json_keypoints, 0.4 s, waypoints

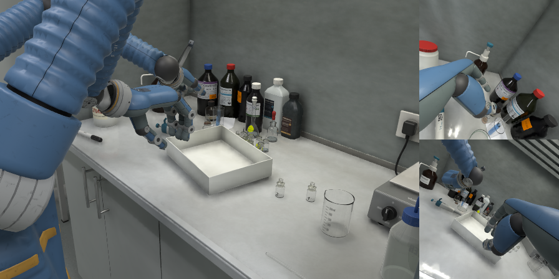R 530 24 156, 43 3 -90, 90 5 43, 25, tips 26 47 197, 39 99 200, 7 98 199, -22 98 193. L 895 360 148, 82 2 -57, 7 -100 7, 25, tips 27 -39 198, 28 -111 200, 11 -70 120, -18 -65 106. Camera -70 -841 595, 60 69 -39, 76 -65 1
{"right": {"points": [478.5, 20.8, 264.7, 509.4, 23.1, 146.6, 550.3, 25.2, 166.1], "thumb": [25.7, 47.2, 197.4], "index": [38.6, 98.7, 200.1], "middle": [7.4, 98.1, 199.2], "ring": [-21.9, 97.8, 193.0]}, "left": {"points": [796.3, 358.4, 216.0, 896.4, 337.9, 149.1, 893.2, 382.9, 146.0], "thumb": [26.9, -39.3, 197.6], "index": [27.5, -110.9, 199.6], "middle": [10.7, -70.1, 119.5], "ring": [-18.3, -64.5, 106.3]}}

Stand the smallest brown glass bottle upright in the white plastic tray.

{"right": {"points": [549.9, 44.9, 188.0, 577.6, 44.3, 68.1, 626.1, 39.6, 91.6], "thumb": [26.1, 45.0, 197.7], "index": [37.1, 104.7, 200.2], "middle": [7.3, 103.9, 199.6], "ring": [-21.9, 105.0, 193.9]}, "left": {"points": [796.8, 358.3, 215.7, 896.9, 337.6, 148.8, 893.7, 382.9, 145.6], "thumb": [26.8, -39.4, 197.6], "index": [27.1, -111.2, 199.5], "middle": [10.6, -70.0, 119.6], "ring": [-18.3, -64.5, 105.6]}}
